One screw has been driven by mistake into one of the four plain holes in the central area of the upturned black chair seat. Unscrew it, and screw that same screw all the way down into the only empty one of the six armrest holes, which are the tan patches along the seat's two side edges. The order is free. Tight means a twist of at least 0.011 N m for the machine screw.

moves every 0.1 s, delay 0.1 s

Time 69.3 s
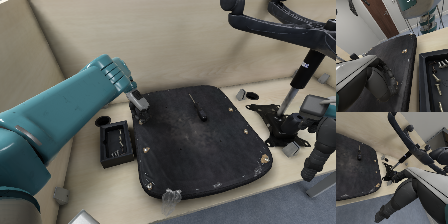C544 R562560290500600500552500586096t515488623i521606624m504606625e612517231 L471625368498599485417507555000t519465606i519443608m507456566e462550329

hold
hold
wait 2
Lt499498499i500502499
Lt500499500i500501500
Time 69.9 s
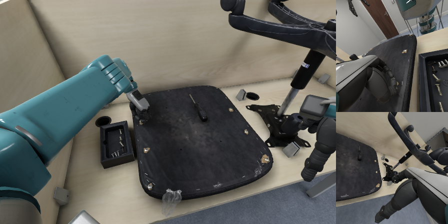C544 R562560290500600500552500586096t515488623i521606624m504606625e612517231 L471625368498599485417506555000t519465606i519444608m507456566e462550329

Lt500501500i500499500
Lt500502500i500498500
Lt500503500i500497500
L500500500t500504501i500496500
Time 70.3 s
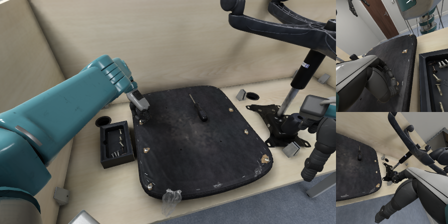C544 R562560290500600500552500586096t515488623i521606624m504606625e612517231 L471625368498599485417507555003t519467606i519442608m507456566e462550329

Lt499506500i499493500m500501503
Lt499504500i499494499m500501505
Lm500500506
Lm500500505
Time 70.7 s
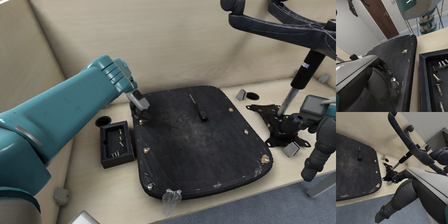C544 R562560290500600500552500586096t515488623i521606624m504606625e612517231 L471625368498599485417507555010t518471607i518435608m507457571e462550329

L500499500504498499500t499505500i499495500
L500498499510495499500
L500496498513493499500
L499495498509492500500
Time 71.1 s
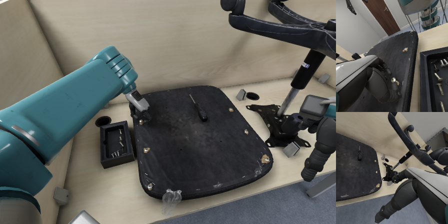C544 R562560290500600500552500586096t515488623i521606624m504606625e612517231 L471624368500600497413502550017t517476607i517431608m507457574e470542328

L498495500504491500500
L498496501501490500500
L499496501500491500500
L499497501500494500500
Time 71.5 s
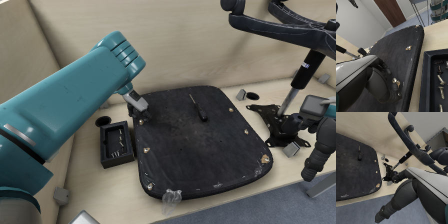C544 R562560290500600500552500586096t515488623i521606624m504606625e612517231 L471622368500600500407500538018t517476607i517430608m507457574e473537327

hold
hold
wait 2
Lt500502503i499497505m499500504
Lt501510512i500486514m499496520
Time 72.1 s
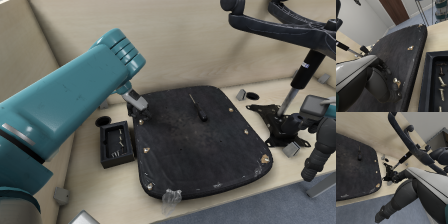C544 R562560290500600500552500586096t515488623i521606624m504606625e612517231 L470622368500600500407500536018t517476607i517430608m507457574e473536327

Lt500523517i501473516m498475542
Lt499530513i506473511m499451545
Lt499525504i507483503m500443529
Lt498514499m502467509
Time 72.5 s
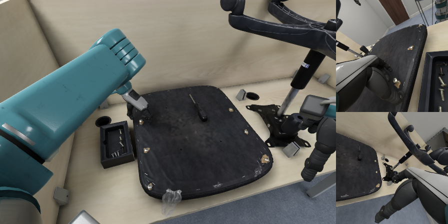C544 R562560290500600500552500586096t515488623i521606624m504606625e612517231 L470622368500600500407500536077t517503625i520399626m504423622e473536327

Li503496499m502481500
hold
hold
hold
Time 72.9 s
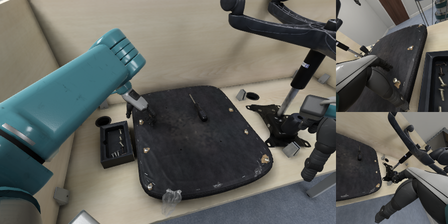C544 R562560290500600500552500586096t515488623i521606624m504606625e612517231 L470622368500600500407500536096t515512623i524396625m506395625e473536327

Lt500498501i500503501m500503500
Lt500492501i500509501m500509500
Lt500489501i500512500m500512500
Lt500487501i500510500m500512500
Li500509499m500512500
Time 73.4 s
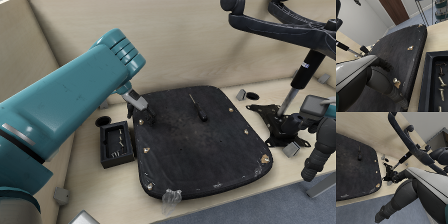C544 R562560290500600500552500586096t515488623i521606624m504606625e612517231 L470622368500600500407500536084t515504624i524407626m506404625e473536327

Lt500495499i500512500m500512500
Lt500497498i500511500m500512500
Lt500492499i500512500m500512500
Lt500490500i500512500m500512500
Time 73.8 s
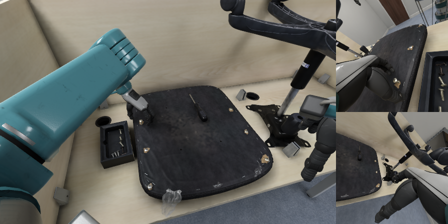C544 R562560290500600500552500586096t515488623i521606624m504606625e612517231 L470622368500600500407500536061t515495625i524419626m506419625e473536327

Lt500489500i500512500m500512500
Lt500489500i500512500m500512500
Lt500489500i500506500m500505500
Lt500489500i500505500m500505500
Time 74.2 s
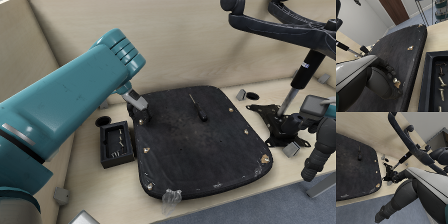C544 R562560290500600500552500586096t515488623i521606624m504606625e612517231 L470622368500600500407500536032t515482624i524434626m506434626e473536327

Lt500489500m500503500
Lt500498499i500504499m500503499
Lt500495499i499504499m500505499
L501500498t500497500i499500500m500501500
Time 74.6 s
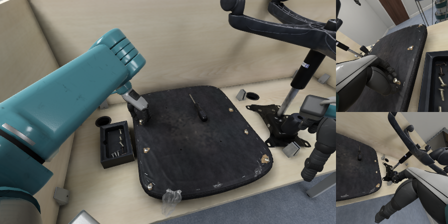C544 R562560290500600500552500586096t515488623i521606624m504606625e612517231 L470622368500600500407500536019t515472624i524439625m506438625e473536327

L503500492499500500500t500496500i500501500m500501500
L506499489t500494498i500502499m500502499
L508499500t499500500i500499500m500499500
L508500514t500500501
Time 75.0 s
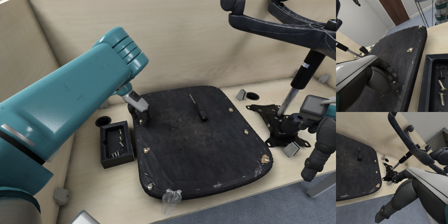C544 R562560290500600500552500586096t515488623i521606624m504606625e612517231 L472622365500600500407500536013t516469624i523441624m506440624e475535326

L499500518t498498501
L490501511t498495500
L485500495t499497499
L489500482t500499499
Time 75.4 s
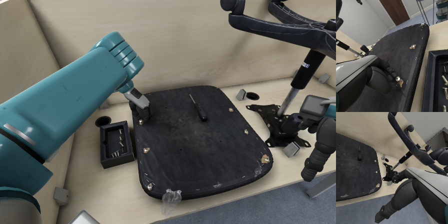C544 R562560290500600500552500586096t515488623i521606624m504606625e612517231 L470622370500600499407501536016t515469625i523437625m506439625e471537328

L501500482i500502500
L512501491500500501500t500501500
L515500506
L510500517
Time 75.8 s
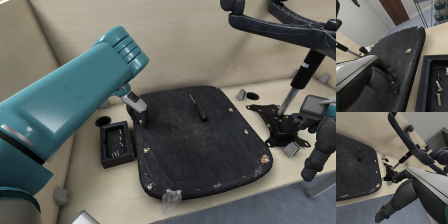C544 R562560290500600500552500586096t515488623i521606624m504606625e612517231 L472622365500600500407500536016t516469624i524438626m506438625e476535326

L499500518
L490500511t497495499
L485500495
L489500481t500499500
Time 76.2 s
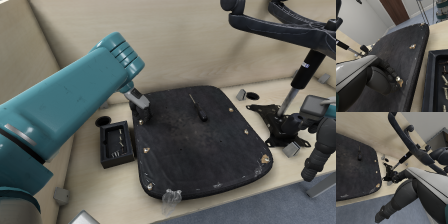C544 R562560290500600500552500586096t515488623i521606624m504606625e612517231 L470622370500600500407500536016t515469624i524436626m506438625e471538328

L501500482
L512500491
L515500506
L510500517
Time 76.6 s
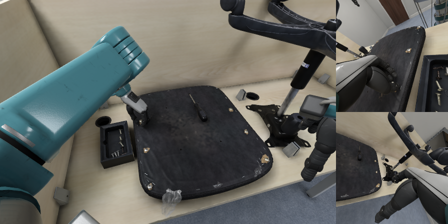C544 R562560290500600500552500586096t515488623i521606624m504606625e612517231 L472622365500600500407500536016t515469625i524438626m506438625e476535326

L499500519
L490501511t497495499
L485500494t499498499
L489500481
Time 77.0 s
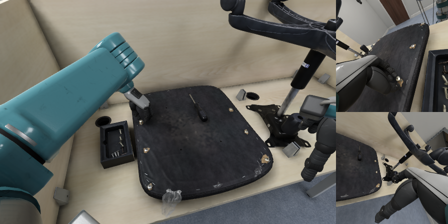C544 R562560290500600500552500586096t515488623i521606624m504606625e612517231 L470622370500600500407500536016t515468624i524436626m506438625e472538328

L501500483
L512501491
L515500506
L510500517
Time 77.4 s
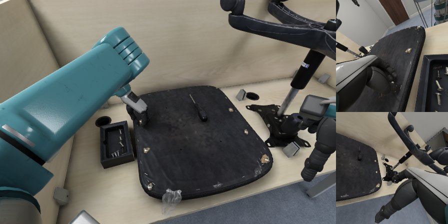C544 R562560290500600500552500586096t515488623i521606624m504606625e612517231 L472623365500600500407500536016t515469624i524438626m506438625e476536326

L500500518
L490500511
L485500495t500498500
L489500481
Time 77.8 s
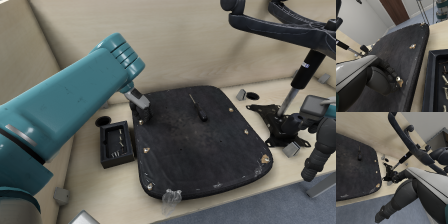C544 R562560290500600500552500586096t515488623i521606624m504606625e612517231 L470622370500600500407500536016t515469624i524436626m506438625e471538328

L501500482
L512500491
L515500506t500501500
L510500517
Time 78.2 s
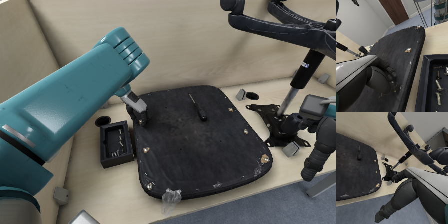C544 R562560290500600500552500586096t515488623i521606624m504606625e612517231 L472622365500600500407500536016t516469624i524438626m506438625e476536326

L499500518
L490501511t497495499
L485500495
L489500481t500499500
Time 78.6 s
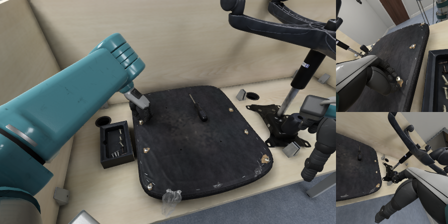C544 R562560290500600500552500586096t515488623i521606624m504606625e612517231 L470623370500600500407500536017t515469624i524436626m506438625e472538328

L501500482
L512501491
L515500506
L510500517
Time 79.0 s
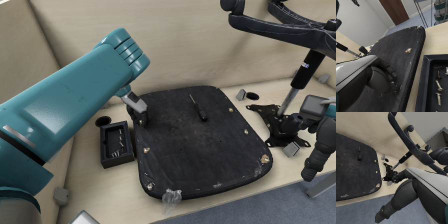C544 R562560290500600500552500586096t515488623i521606624m504606625e612517231 L472623365500600500407500536016t515469624i524438626m506438625e476536326

L499500518
L490500511t498495499
L485500495
L489500481t500499500
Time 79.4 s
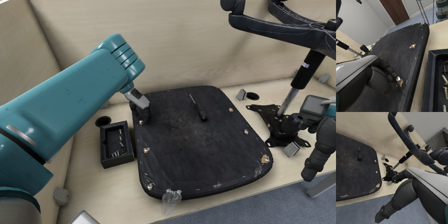C544 R562560290500600500552500586096t515488623i521606624m504606625e612517231 L470623370500600500407500536016t515469624i524436626m506438625e472538328

L501500482
L512500491
L515500506
L511500516
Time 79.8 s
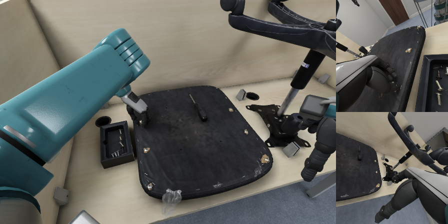C544 R562560290500600500552500586096t515488623i521606624m504606625e612517231 L472623365500600500407500536016t516469625i524438626m506438625e476536326

L507500514
Lt497495499
Lt499496499
Lt499497499
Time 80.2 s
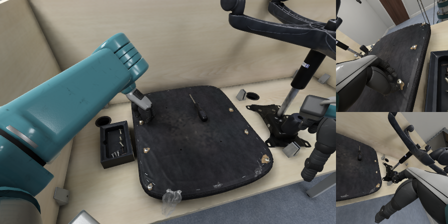C544 R562560290500600500552500586096t515488623i521606624m504606625e612517231 L474623369500600500407500536017t514470625i524438626m506438625e474538327

Lt500497499
Lt501497499
hold
hold
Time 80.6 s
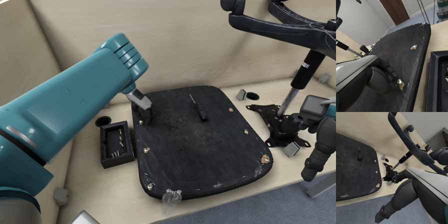C544 R562560290500600500552500586096t515488623i521606624m504606625e612517231 L474623369500600500407500536015t514468624i524438626m506438625e474538327

Lt502499500
L496500502
L489500506
L484501500t502500500
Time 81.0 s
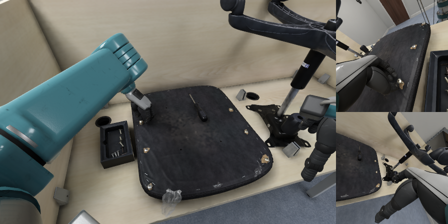C544 R562560290500600500552500586096t515488623i521606624m504606625e612517231 L472623370500600500407500536014t515467624i524438626m506438625e472539328

L485501486t500501500
L495500481
L508500486i500502499
L514500499
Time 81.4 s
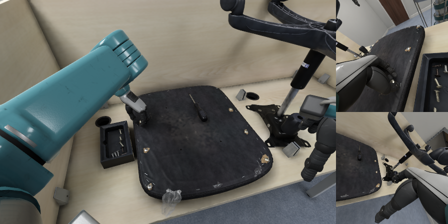C544 R562560290500600500552500586096t515488623i521606624m504606625e612517231 L470623365500600500407500536015t515468624i524438626m506438625e475536326

L514500513
L505500518
L494500516
L487500503
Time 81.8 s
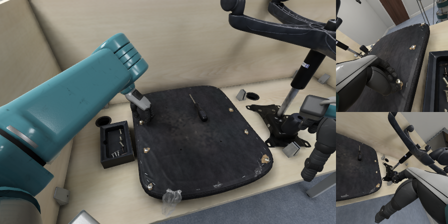C544 R562560290500600500552500586096t515488623i521606624m504606625e612517231 L472623370500600500407500536016t515469624i524438625m506438625e472539327

L486500486
L494500480
L508500486
L514500499
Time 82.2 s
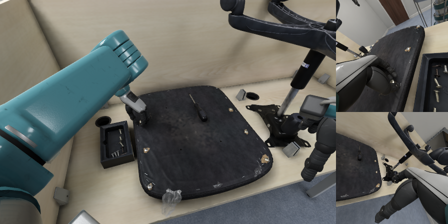C544 R562560290500600500552500586096t515488623i521606624m504606625e612517231 L470623365500600500407500536016t515468624i524438625m506438625e475536326

L514500513
L505501518
L494501516
L486501503
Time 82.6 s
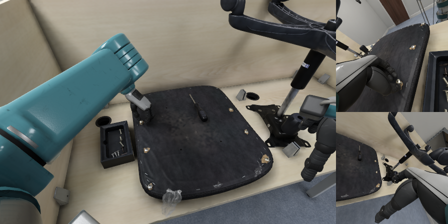C544 R562560290500600500552500586096t515488623i521606624m504606625e612517231 L472623370500600500407500536016t515469624i524438625m506438625e472539327

L486500486
L495499480
L508500486
L514500499
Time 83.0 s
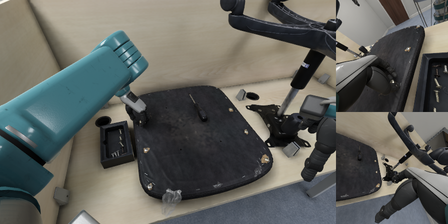C544 R562560290500600500552500586096t515488623i521606624m504606625e612517231 L470623365500600500407500536016t515468624i524438625m506438625e476536326

L513500513
L505500518
L495500516
L487501503
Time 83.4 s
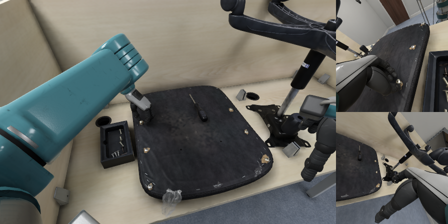C544 R562560290500600500552500586096t515488623i521606624m504606625e612517231 L472623370500600500407500536016t515469624i524438625m506438625e472539327

L485500487
L494499481i500501500
L508500485
L514501498
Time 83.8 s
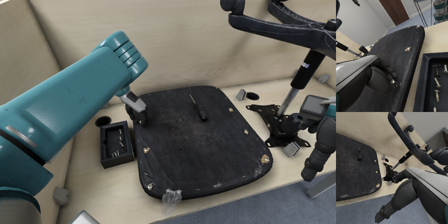C544 R562560290500600500552500586096t515488623i521606624m504606625e612517231 L470623365500600500407500536016t515468624i524438625m506438625e476537326

L514500513
L505500518
L494500517
L486501503t498496500
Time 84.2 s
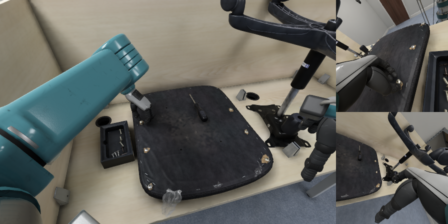C544 R562560290500600500552500586096t515488623i521606624m504606625e612517231 L472623370500600500407500536016t515469624i524438625m506438625e472540327

L486500486t499499500
L495500480
L508500486
L514500499
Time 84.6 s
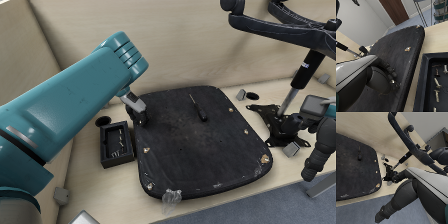C544 R562560290500600500552500586096t515488623i521606624m504606625e612517231 L470623365500600500407500536016t515468624i524438625m506438625e476537326

L514500513t501500500
L505501518
L494501516t497496499
L486501503
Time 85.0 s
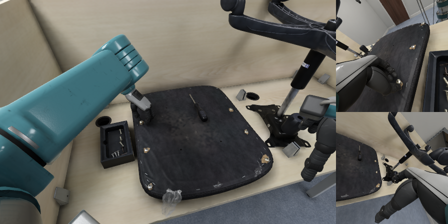C544 R562560290500600500552500586096t515488623i521606624m504606625e612517231 L472623370500600500407500536016t516469624i524438625m506438625e472540327

L486499486
L495499480e510487497
L508500486
L514501499
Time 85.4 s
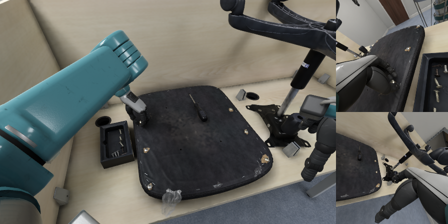C544 R562560290500600500552500586096t515488623i521606624m504606625e612517231 L470623365500600500407500536016t515468624i524438625m506438625e475536326

L514500512t501500500
L509500516
L506500510t497496499
Lt498495499
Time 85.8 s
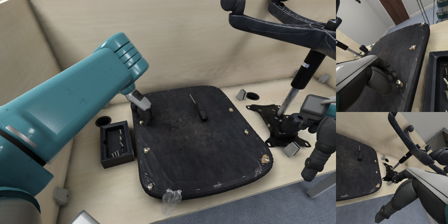C544 R562560290500600500552500586096t515488623i521606624m504606625e612517231 L474623369500600500407500536018t515471625i524438625m506438625e474538327

Lt499496499
L500500500
Lt501497500
hold
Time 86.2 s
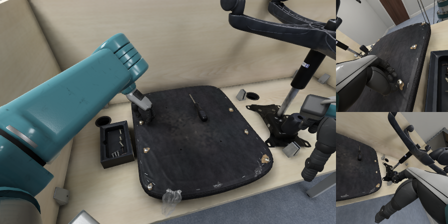C544 R562560290500600500552500586096t515488623i521606624m504606625e612517231 L474623369500600500407500536015t514468624i524438625m506438625e474538327

hold
Lt502498500
Lt502499500
hold
L496500502t502499500
L488501506
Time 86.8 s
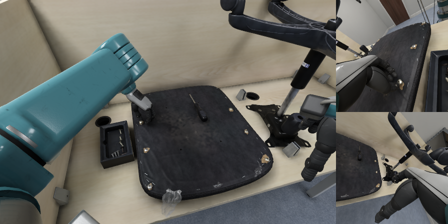C544 R562560290500600500552500586096t515488623i521606624m504606625e612517231 L473623369500600500407500536014t515467624i524438625m506438625e473539327

L484501500t502500500
L486500486t500501500
L495499481
L508500486t499501500
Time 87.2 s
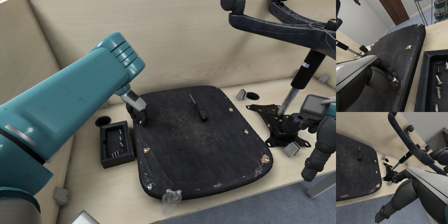C544 R562560290500600500552500586096t515488623i521606624m504606625e612517231 L469623366500600500407500536016t516468625i524437626m506436626e474537327

L514501499
L514500512
L505500518
L494500517
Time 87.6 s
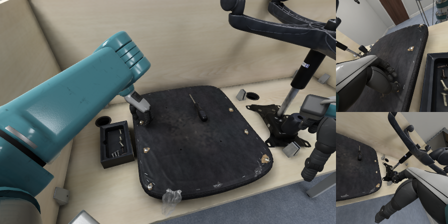C544 R562560290500600500552500586096t515488623i521606624m504606625e612517231 L473623369500600500407500536019t516472625i524438625m506438625e474538327

L487501503t498496499
L486500486t500499500
L495499480
L508500486
